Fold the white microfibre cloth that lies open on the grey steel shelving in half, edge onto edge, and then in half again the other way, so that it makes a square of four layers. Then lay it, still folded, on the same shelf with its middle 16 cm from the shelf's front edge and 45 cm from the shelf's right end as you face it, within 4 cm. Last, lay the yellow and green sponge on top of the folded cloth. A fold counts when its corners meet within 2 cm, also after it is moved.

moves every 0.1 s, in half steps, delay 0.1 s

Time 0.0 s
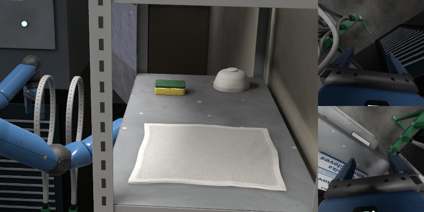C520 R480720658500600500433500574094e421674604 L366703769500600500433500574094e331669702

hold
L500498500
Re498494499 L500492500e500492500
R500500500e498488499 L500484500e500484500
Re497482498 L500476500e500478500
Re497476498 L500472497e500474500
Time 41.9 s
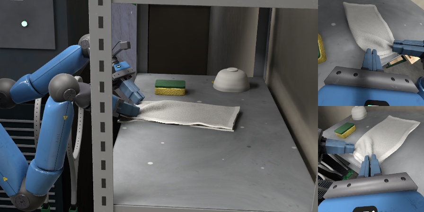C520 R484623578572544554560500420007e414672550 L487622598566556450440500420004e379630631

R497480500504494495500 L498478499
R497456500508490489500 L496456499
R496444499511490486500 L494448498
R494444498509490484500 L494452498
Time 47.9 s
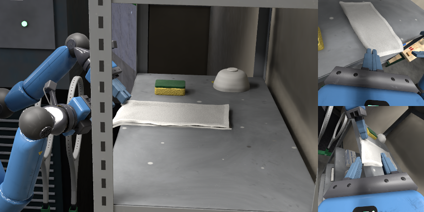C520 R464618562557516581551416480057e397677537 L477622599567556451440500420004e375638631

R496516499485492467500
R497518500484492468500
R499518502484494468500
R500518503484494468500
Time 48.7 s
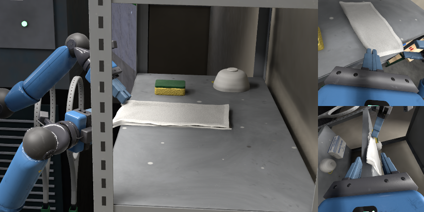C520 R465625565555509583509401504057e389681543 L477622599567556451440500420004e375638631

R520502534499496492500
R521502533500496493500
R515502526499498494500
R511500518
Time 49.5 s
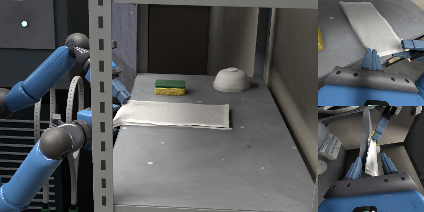C520 R471626573553505584501400505057e390681547 L477622599567556451440500420004e375638631

R498498499500500500460
R499500502500500500460
R499500502500500500460
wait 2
R500500500500500500460
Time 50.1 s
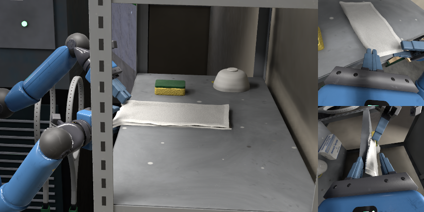C520 R471626574553505584501400505042e389681547 L477622599567556451440500420004e375638631

R500500500500500500473
hold
hold
hold
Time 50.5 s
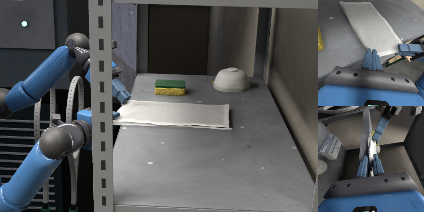C520 R471626574553505584501400505015e389681547 L477622599567556451440500420004e375638631

hold
hold
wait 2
R499478502505500514500 L500480500
R500458503509502529500 L500462500
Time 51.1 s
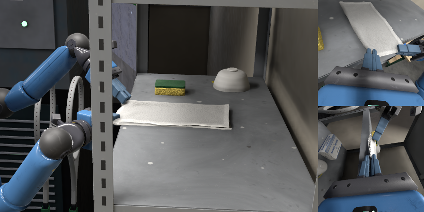C520 R471626574553505584503400505008e389681547 L477622599567556451440500420004e375638631

R500452503511504533500 L500456500500500497500
R499452504512504531500 L498458499
R501452506515504531500 L498458499497500498500
R502454504515504531500 L497460500495500496500
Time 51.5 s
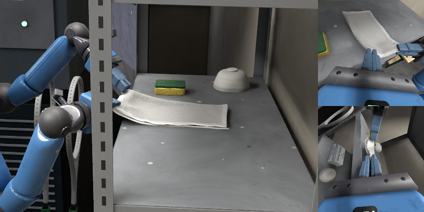C520 R471615575553511584526404496008e400678543 L477612598567555450441500420004e377634631

R500456503515502531500 L499462502496500495500
R500458503516502532500 L499462502498500496500
R502458504516502532500 L500462500498500496500
R502456504515502531500 L500462500496502495500
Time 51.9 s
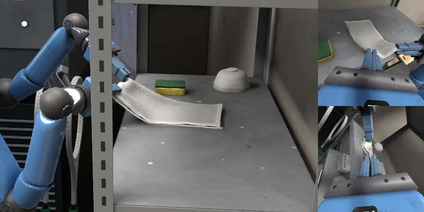C520 R471606575552513584548414484008e410672538 L477604599569551449441500420004e379630632

R503456502515502531500 L498460499496502495500
R503454502517502530500 L497460500496500495500
R502454501517502530500 L497456500496500495500
R502452501516502532500 L499456502495500494500
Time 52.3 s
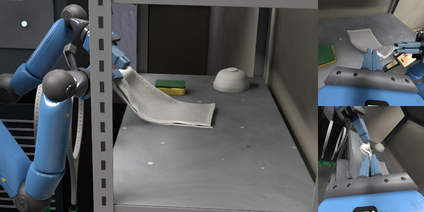C520 R472595576550515585568432472008e423663534 L477594599571547447440500420004e381625632

R502452501516502532500 L500456500495500494500
R502452501517502530500 L498454499496500495500
R503452502516502529500 L498452499496500495500
R504452501515502531500 L497454500495500494500
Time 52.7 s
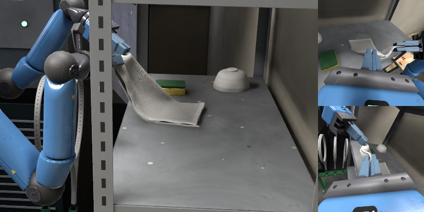C520 R473585576548516586580451465008e430656531 L477585599573543446440500420004e382622633

R503452500516502532500 L499454502495500494500
R502456501516502529500 L499456502496500495500
R500472500510500517500 L498472499498500496500
hold
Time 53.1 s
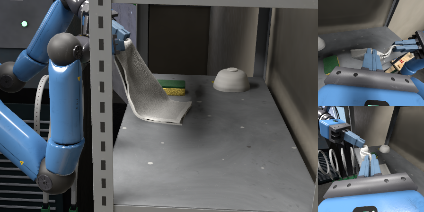C520 R474576576545516588588474460008e437646529 L477576599574538445440500420004e384617633

hold
hold
hold
L499498502
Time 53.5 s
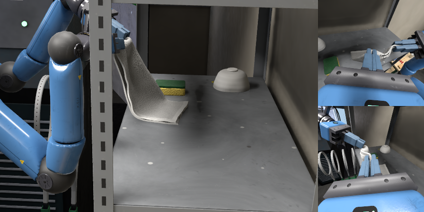C520 R474576576545516588588475460008e438645528 L477575599574537445440500420004e384617633

hold
hold
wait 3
R515524503498502509500 L512526507504500505500
R528548506499504519500 L525552513507500508500
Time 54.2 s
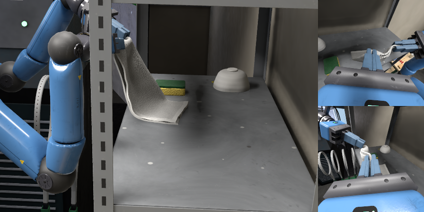C520 R474576576545516588588475460008e438645528 L477576599574538445440500420004e384617633

R535558506498506523500 L532562514506500509500
R538558506496506522500 L535560513506498509500
R539556504495508521500 L537558510506498509500
R539556501493510520500 L536556504507498508500
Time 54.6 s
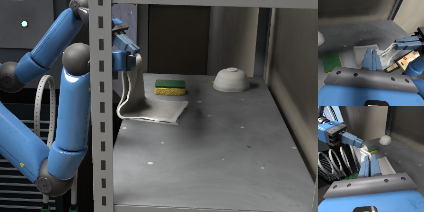C520 R482589577545525586589489456008e435650533 L484589602572546447441500419004e384617634

R539556501492512521500 L536554502507496508500
R536550502493512520500 L533550502505496506500
R522530501496508512500 L520530503505496504500
L506510502502498501500
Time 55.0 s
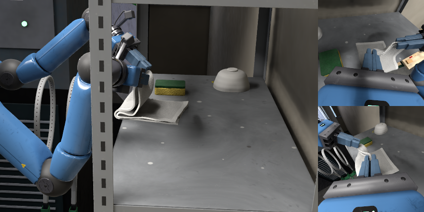C520 R490600578547536581586500450008e434653538 L492601602570552451443500418004e384615633

hold
hold
R498498499
hold
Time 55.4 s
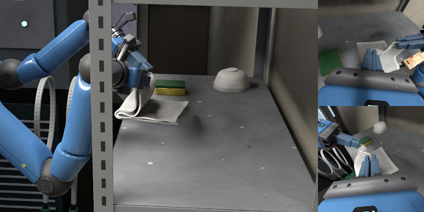C520 R491601578547537580586500449008e434653538 L492601602570552452443500418004e384615633

hold
hold
hold
hold
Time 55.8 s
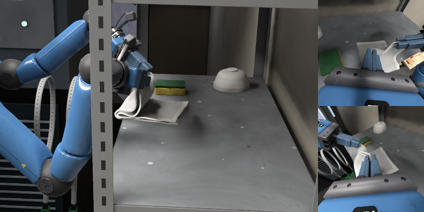C520 R491601578547537580586500449008e434653538 L492601602570552452443500418004e384615633

hold
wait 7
R503502500499502502500 L503500500
R521518498494506505500 L523514499502492504500
R542534496488512509500 L543530499504484505500
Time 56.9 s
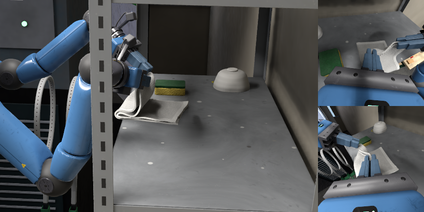C520 R491601578548537580586500449008e434653539 L493601602570552452443500418004e384614633

R549540494487512508500 L550536497502482504500
R546540494489510504500 L547538497502484501500
R542540494492510504500 L542538496501486498500
R535538493494508505500 L536534494500488497500
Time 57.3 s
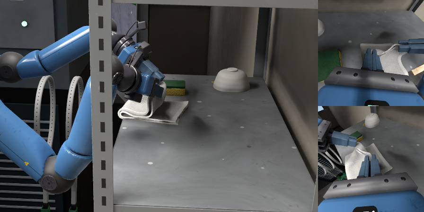C520 R501609577551546573582500442008e435653542 L503609602574555461453500412004e386608630

R526530495495504504500 L526530495500490497500
R518524496496504502500 L517524497500492497500
R510514497 L508516499
hold
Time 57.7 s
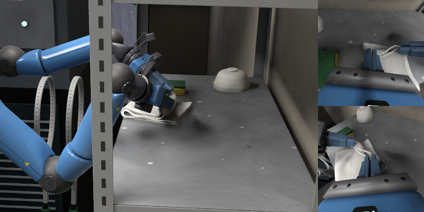C520 R507616575553550569579500439008e434654543 L509616600577554466459501409004e386603628

hold
hold
R492464504508496496500 L494474501499500502500
R485430507514490491500 L486448502500500503500
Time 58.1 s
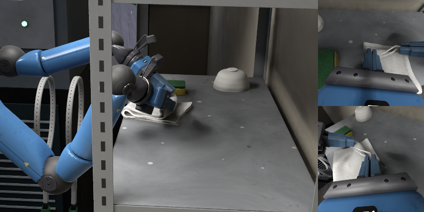C520 R508616575553550569579500439008e434655543 L509616600577554466460501408004e386603628

R485422507514490488500 L482438501500502503500
R488432506510494490500 L483448500500502503500
R502466501506500495500 L493474500500500500500
R516504495502504501500 L502504497500498497500
